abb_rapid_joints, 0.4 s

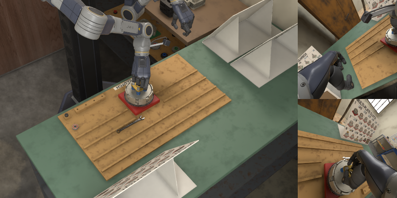R joints -5 89 -124 87 61 -84 140, 461 -14 108, 3 -2 -100, 80 -60 4, 9, tips 18 30 107, 18 64 108, 6 44 72, -10 40 62, -21 40 57. L joints -4 3 25 136 12 -103 -15, 362 259 202, 0 0 -100, -100 -1 0, 24, tips 16 -20 106, 16 -74 108, 6 -44 74, -10 -40 66, -22 -39 59. Torso joints 633. Base. Camera 1306 -699 1303, -49 42 -76, 61 79 3
T_ROB_R: MoveAbsJ [-5.0,89.2,-124.3,86.9,61.4,-83.7,139.6], vmax, fine, tool0;
T_ROB_R: g_MoveTo 9.1;
T_ROB_R: Set_thumb [17.7,29.7,106.5];
T_ROB_R: Set_index [17.6,64.1,107.7];
T_ROB_R: Set_middle [6.3,43.6,71.9];
T_ROB_R: Set_ring [-10.0,40.4,62.2];
T_ROB_R: Set_little [-21.3,39.8,57.4];
T_ROB_L: MoveAbsJ [-3.7,2.5,25.2,135.8,12.2,-102.6,-15.0], vmax, fine, tool0;
T_ROB_L: g_MoveTo 24.0;
T_ROB_L: Set_thumb [16.1,-20.2,106.4];
T_ROB_L: Set_index [16.3,-74.4,107.9];
T_ROB_L: Set_middle [6.2,-43.9,73.9];
T_ROB_L: Set_ring [-9.7,-40.5,66.1];
T_ROB_L: Set_little [-21.5,-39.0,59.5];
Set_torso [633.1];
Set_base [0.0,0.0,0.0];

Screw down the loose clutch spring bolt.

T_ROB_R: MoveAbsJ [8.9,92.3,-128.4,100.7,39.0,-61.4,116.7], vmax, fine, tool0;
T_ROB_R: Set_thumb [17.7,29.9,106.5];
T_ROB_R: Set_index [17.0,64.1,107.8];
T_ROB_R: Set_middle [6.3,43.3,73.6];
T_ROB_R: Set_ring [-10.0,40.3,65.6];
T_ROB_R: Set_little [-20.9,39.9,58.4];
T_ROB_L: MoveAbsJ [-3.7,3.2,25.1,136.0,11.9,-103.4,-15.0], vmax, fine, tool0;
T_ROB_L: g_MoveTo 24.4;
T_ROB_L: Set_thumb [16.1,-20.1,106.4];
T_ROB_L: Set_index [15.9,-74.5,108.2];
T_ROB_L: Set_middle [6.2,-43.9,74.0];
T_ROB_L: Set_ring [-9.8,-40.5,66.2];
T_ROB_L: Set_little [-21.3,-39.0,59.5];
Set_torso [630.5];
Set_base [0.0,-0.1,0.0];
